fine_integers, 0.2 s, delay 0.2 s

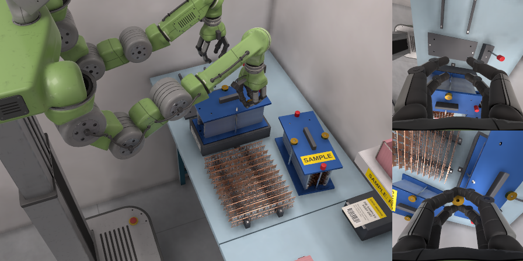R 630 -65 242, 0 -1 -100, -36 93 -1, 0, tips 19 -2 146, 18 4 145, -18 4 145, -18 -2 146. L 600 219 236, 0 -1 -100, 99 16 0, 32, tips 19 24 147, 18 -24 146, -18 -24 146, -18 23 147. Base. Camera 147 -971 1278, 20 62 -76, 94 -33 -3
63005,-6489,24160,5776,-30877,82,0,1883,-248,14563,1842,403,14544,-1842,402,14545,-1842,-246,14572,59994,21896,23613,20338,23887,-100,3213,1868,2418,14651,1842,-2394,14620,-1842,-2432,14626,-1842,2349,14683,0,0,0

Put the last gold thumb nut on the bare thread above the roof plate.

61864,-5970,23840,16649,-26615,14,0,1847,525,14162,1842,-733,13969,-1842,-751,13960,-1842,1004,13894,60040,21893,23575,20334,23883,-91,3197,1871,2454,14613,1842,-2433,14588,-1842,-2423,14589,-1842,2310,14635,-8,6,0
